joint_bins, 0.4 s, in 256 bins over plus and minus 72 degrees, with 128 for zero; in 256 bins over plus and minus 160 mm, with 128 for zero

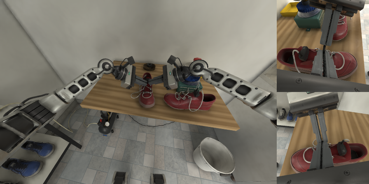R joints 61 45 -64 99 -77 47 -63, 500 -46 130, 22 82 -52, 94 -2 35, 2. L joints 53 30 -52 94 -94 58 -58, 505 -10 117, 19 -81 -55, -94 2 -35, 4. Torso joints 406. Base. Camera 121 4 432, 71 3 -71, 5 -100 0

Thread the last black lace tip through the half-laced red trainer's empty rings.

128 128 128 128 128 128 128 34 128 128 128 128 128 128 128 0 128 128 128 128
